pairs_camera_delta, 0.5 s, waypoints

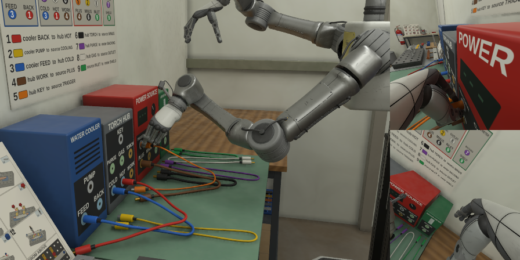R 32 -340 1434, 0 96 27, -97 -6 21, 104, tips 9 -10 133, 25 112 135, 7 113 135, -11 113 131. L -160 42 1246, -50 79 36, 22 -28 93, 7, tips 16 -35 135, 17 -67 136, 7 -49 68, -11 -46 60. Base. Camera 507, 0 -96 -27

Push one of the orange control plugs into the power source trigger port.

R: position x=+0 y=+0 z=+0 rotation rx=+0.1 ry=+0.0 rz=+0.0 | L: position x=+0 y=+1 z=+0 grip=+11 thumb thumb_x=-1 thumb_y=+8 thumb_z=-1 index index_x=-1 index_y=-7 index_z=-1 middle middle_x=+0 middle_y=+2 middle_z=+10 ring ring_x=+0 ring_y=+2 ring_z=+7 | base forward=+0 left=+0 turn_left=+0.0
